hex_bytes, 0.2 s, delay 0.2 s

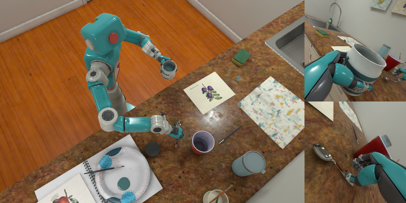R 120 987 303, 17 98 -3, 97 -17 -16, 18, tips 10 17 82, 14 44 82, 3 45 82, -8 45 80, -18 46 72. L 82 912 618, 16 19 -97, -99 0 -16, 63, tips 9 8 81, 13 -69 82, 2 -67 84, -8 -68 81, -19 -69 67. Camera 1028, 0 90 44, 100 0 0

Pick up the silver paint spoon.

8017E8865800800800B8E80080080080080080080080080080080080080080080080080080080080080031A800800800800800800800800800800800800800800800
